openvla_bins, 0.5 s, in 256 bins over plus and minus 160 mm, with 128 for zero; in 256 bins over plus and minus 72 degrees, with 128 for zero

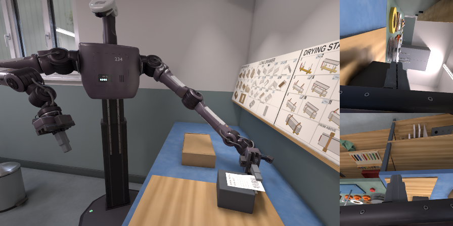R -366 126 563, 44 89 -5, 26 -8 96, 0. L 317 237 569, -22 34 -91, 0 -94 -35, 0. Base. Camera 437, 3 -97 -22

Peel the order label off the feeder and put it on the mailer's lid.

128 128 128 128 128 128 0 130 92 130 128 126 127 0 128 128 128
